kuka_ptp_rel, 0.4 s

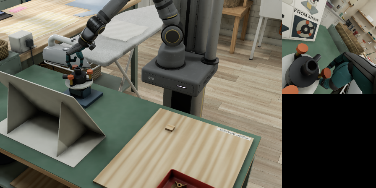R joints 66 15 27 116 -52 25 64, 385 -318 134, -2 1 -100, 46 -89 -1, 17, tips 12 19 104, 13 60 106, 5 37 60. Torso joints 576. Base. Camera 1377 570 811, -74 -41 -53, -49 87 1

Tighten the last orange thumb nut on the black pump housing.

PTP_REL {A1 36.58, A2 21.89, A3 36.41, A4 -6.18, A5 15.96, A6 6.34, A7 -63.48}
GRIP(17.2)
SET_middle({middle_x 0.0, middle_y -0.1, middle_z 1.3})
